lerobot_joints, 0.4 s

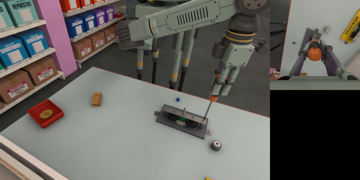R joints -12 112 -70 78 -70 113 -23, 530 428 219, 0 0 -100, 86 51 0, 30. Torso joints 598. Base. Camera 1002 440 520, -64 -45 -63, -57 82 0
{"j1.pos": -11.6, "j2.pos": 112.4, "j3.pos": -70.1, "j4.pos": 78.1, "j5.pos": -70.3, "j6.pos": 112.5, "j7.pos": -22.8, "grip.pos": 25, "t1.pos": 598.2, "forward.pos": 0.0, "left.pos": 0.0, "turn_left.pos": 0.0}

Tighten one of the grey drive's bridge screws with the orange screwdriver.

{"j1.pos": -11.7, "j2.pos": 111.7, "j3.pos": -69.3, "j4.pos": 78.2, "j5.pos": -70.9, "j6.pos": 113.5, "j7.pos": -78.3, "grip.pos": 0, "t1.pos": 597.5, "forward.pos": -0.1, "left.pos": 0.0, "turn_left.pos": 0.0}
